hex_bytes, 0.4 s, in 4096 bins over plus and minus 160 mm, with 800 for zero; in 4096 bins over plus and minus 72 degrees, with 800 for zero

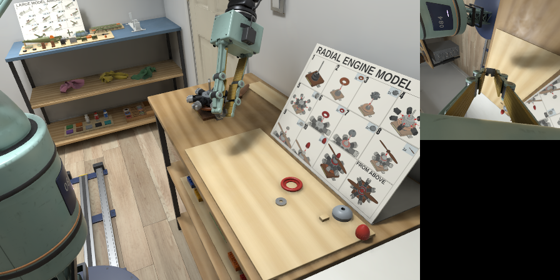R 3 392 783, -25 76 -59, 74 55 40, 29. Camera 1353, -5 53 84, 100 9 0

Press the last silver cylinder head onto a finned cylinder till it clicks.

AFCAAB54D77C7DD584DB4
